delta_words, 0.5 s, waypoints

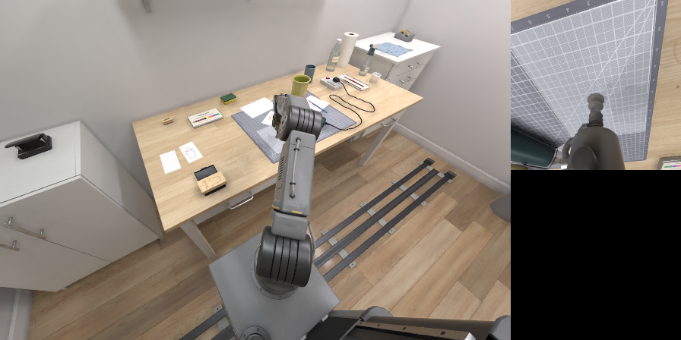R 117 642 726, 0 100 0, -85 0 -52, 0. Base. Camera 1440, 0 79 62, 100 0 0

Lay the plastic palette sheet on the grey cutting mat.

R left 1 tipaway 0 B500497500
